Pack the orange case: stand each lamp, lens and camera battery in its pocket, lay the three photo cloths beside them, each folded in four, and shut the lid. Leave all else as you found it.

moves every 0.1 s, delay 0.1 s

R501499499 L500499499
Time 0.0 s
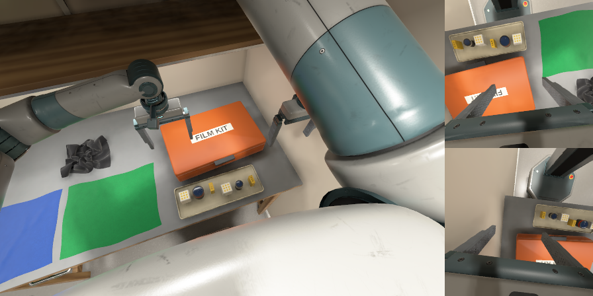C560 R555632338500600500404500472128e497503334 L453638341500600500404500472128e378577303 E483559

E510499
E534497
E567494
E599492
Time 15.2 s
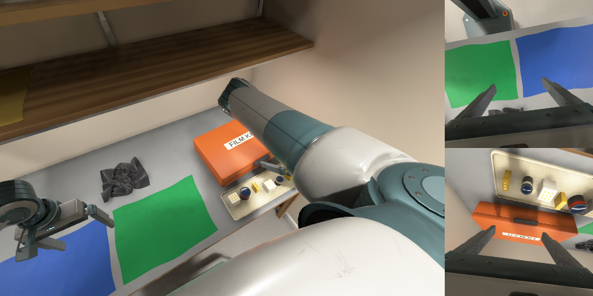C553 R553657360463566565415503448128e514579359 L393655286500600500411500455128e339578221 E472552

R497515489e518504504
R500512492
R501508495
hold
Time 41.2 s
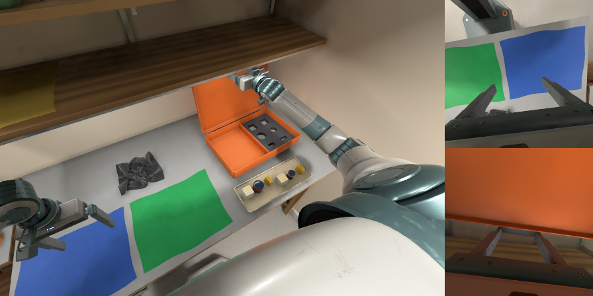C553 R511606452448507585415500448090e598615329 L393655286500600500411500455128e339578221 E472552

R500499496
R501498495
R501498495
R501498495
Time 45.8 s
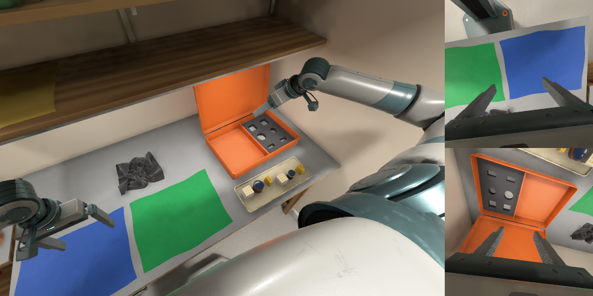C553 R542627398468585541421500438082e634571322 L393655286500600500411500455128e339578222 E472552

R503502493496499497500
R501500497498499499496
hold
R500499499500500500496
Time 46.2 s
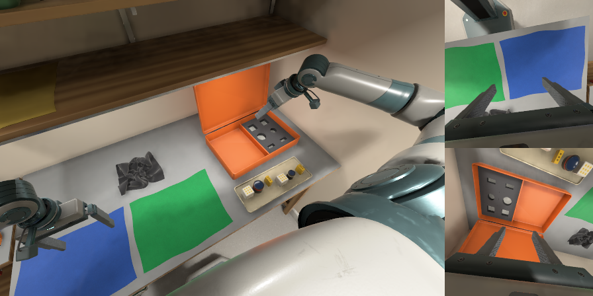C553 R543628396470588536422500437074e633572323 L393655286500600500411500455128e339578221 E472552

hold
R500499498500500500496
hold
R501502499e498507501 L500499499e500502501
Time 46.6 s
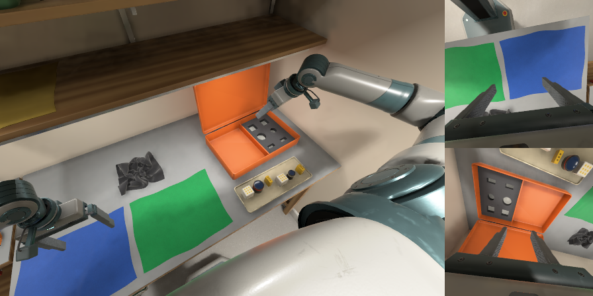C553 R543628396470588536422499437066e633572323 L393655286500600500411500455128e339578221 E472552

R501506499e498511501 Le499504501
R500511499e498516501 L500498499e499506501
R500514499e498518501 Le498508502
R500517499e498521502 Le498510502
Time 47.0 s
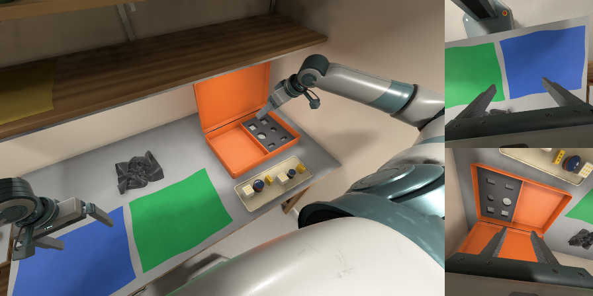C553 R543628396470588536422499437066e633572323 L393652287500600500411500455128e338577222 E472552

R500520498e499524501 Le497512502
R500522498e499526501 Le497513503
R500523498e498528501 Le498514503
R500524499e498528501 Le498513503
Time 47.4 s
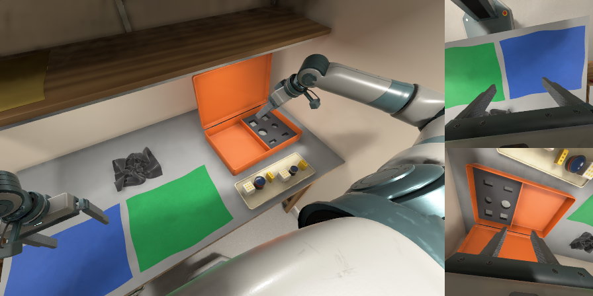C553 R543628396470588536422499437066e633571323 L393644286500600500411500455128e337573222 E472552

R500524499e498527501 Le498513503
R500523499e498527501 Le498513503
R500521499e498525502 L500500499e498513503
R500518499e499523502 Le498512503
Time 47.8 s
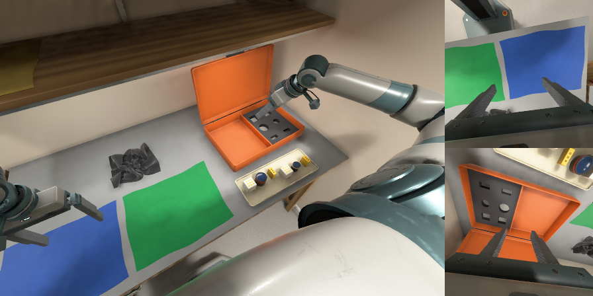C553 R543628396470588536422499437066e633572323 L393636286500600500411500455128e337569222 E472552

R500515499e499519501
R500511498e499515501 Le499507503
R500507498e498511501 L500500499
hold
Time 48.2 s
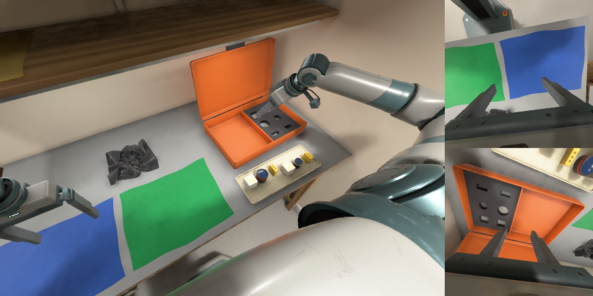C553 R543627396470588536422499437066e633571323 L393630286500600500411500455128e336566223 E472552

hold
hold
R499500496500498499500
R498501492500495499500
R496502484500490498500
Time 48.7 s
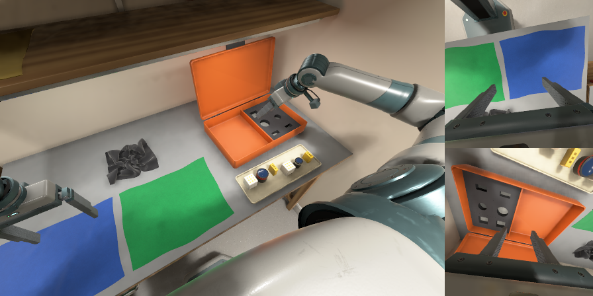C553 R543628396470589536423500436066e633572323 L393630286500600500411500455128e336566223 E472552

R494504478500486497497
R492505472500482497500
R491505469500480497500
R492506468499478496500
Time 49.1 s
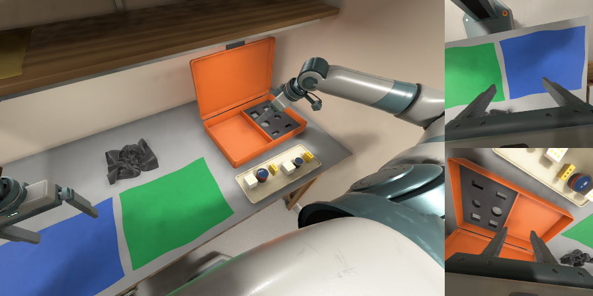C553 R540629389467590530435502424063e634570322 L393630286500600500411500455128e336566223 E472552

R491506466499478496500
R491507466499477496500
R491506466499477496500
R492506465499477496500
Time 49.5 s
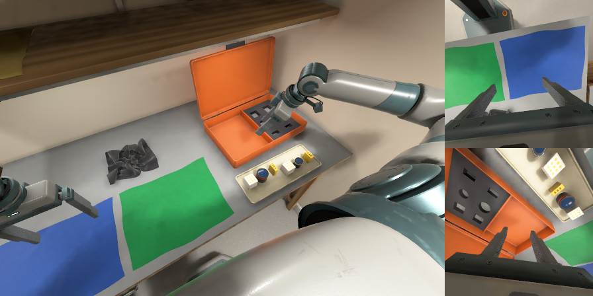C553 R538631379465591522454504411063e635568321 L393630287500600500411500455128e336566223 E472552

R492506465499477496500
R492507465499477496500
R492507466499477496500
R491506467499478496500
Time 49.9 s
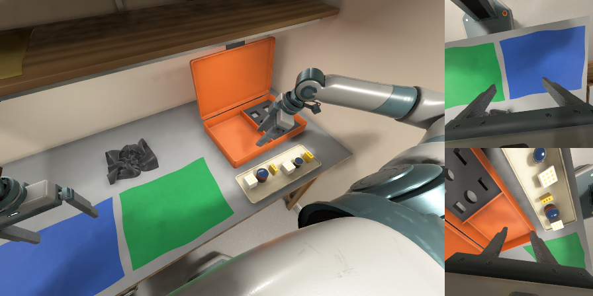C553 R534634366465593510484505401063e634570322 L393630287500600500411500455128e336566223 E472552

R492506468499478496500
R492506467499478496500
R493506466499478496500
R493506467499478496500
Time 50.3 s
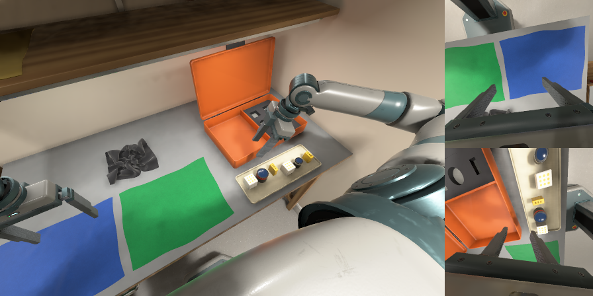C553 R531637355469595500511504401063e632574323 L393630287500600500411500455128e336566223 E472552

R493506467499478496500
R493508468499479496500
R493510469499481496500
R494515472499486497500
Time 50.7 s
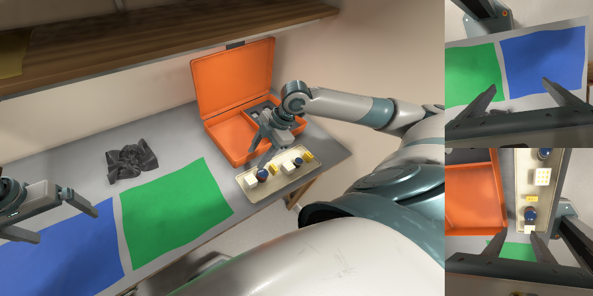C553 R528639344474596492536502407063e628580326 L393630287500600500411500455128e336566223 E472552

R494518475500490498500
R495521478
R495520482
R496517486
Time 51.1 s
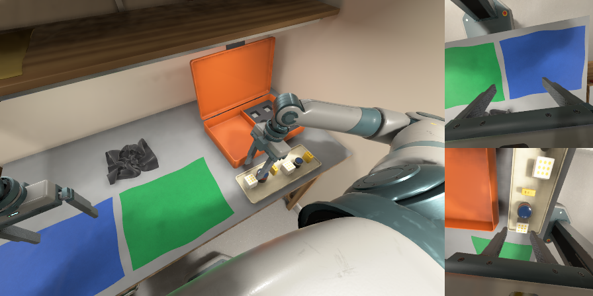C553 R526646336478597489547501412063e625586327 L393630287500600500411500455128e336566223 E472552

R497511491
R499506495
hold
hold
